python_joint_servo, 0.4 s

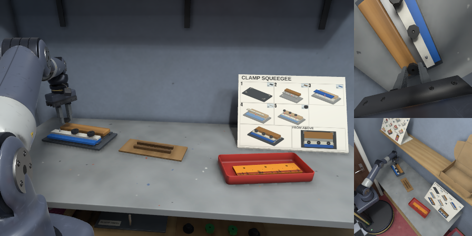R joints -22 77 21 0 82 -44, 690 251 76, 0 -1 -100, -92 40 0, 29. Torso joints 528. Base. Camera -174 -291 458, 92 7 -38, 8 -100 1
arm.servo_j([-0.380, 1.342, 0.361, -0.005, 1.439, -0.777])
arm.gripper.move(0.029)
torso.move(0.528)
base.move(0.000, 0.000, 0.000)

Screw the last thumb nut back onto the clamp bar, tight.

arm.servo_j([-0.392, 1.272, 0.504, 0.000, 1.370, -1.616])
arm.gripper.move(0.024)
